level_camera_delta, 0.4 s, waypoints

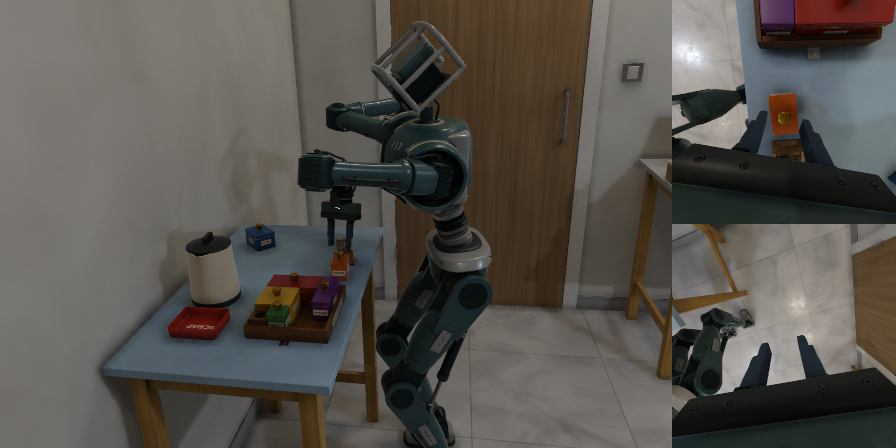R 243 555 2148, 0 100 0, 28 0 96, 37. L -28 635 1484, -10 98 -19, -89 0 45, 46. Base. Camera 745, -2 36 93, 100 6 0

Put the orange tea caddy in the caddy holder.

R500500500500501499500 L498531501500498500487 B500500500
